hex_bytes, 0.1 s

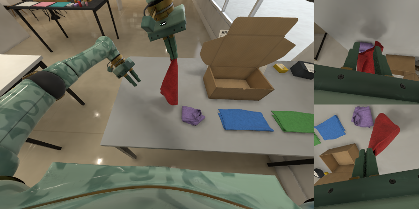R 60 213 359, 36 93 -6, -91 37 18, 3. L -115 417 430, 57 76 -30, 43 2 90, 29. Base. Head 3 56. Camera 578, 0 83 56, 100 0 0

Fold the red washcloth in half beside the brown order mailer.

800800800800800800FFF800800800800800800BD6800800800800800
